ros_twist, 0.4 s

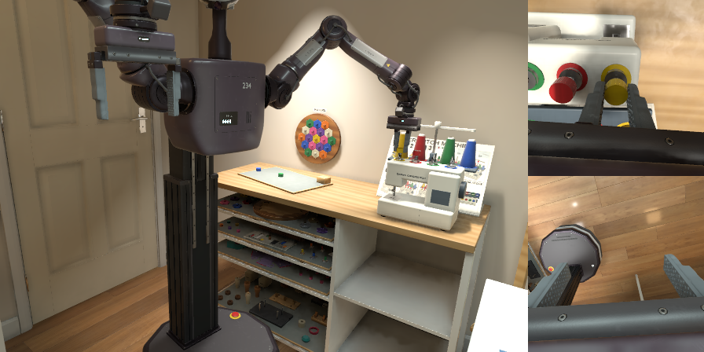R 400 -433 1200, 0 0 -100, 0 -100 0, 110. L 372 617 1019, 0 0 -100, -100 -9 0, 25. Base. Camera 959 -711 1251, -68 69 -25, 71 71 3

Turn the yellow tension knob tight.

right_twist: {linear: {x: 0.000, y: 0.001, z: 0.001}, angular: {x: 0.00, y: 0.00, z: 0.00}}
right_gripper: {position: 0.110}
left_twist: {linear: {x: 0.000, y: 0.001, z: -0.001}, angular: {x: 0.00, y: 0.00, z: -0.02}}
left_gripper: {position: 0.040}
cmd_vel: {linear: {x: 0.000, y: 0.000}, angular: {z: 0.000}}
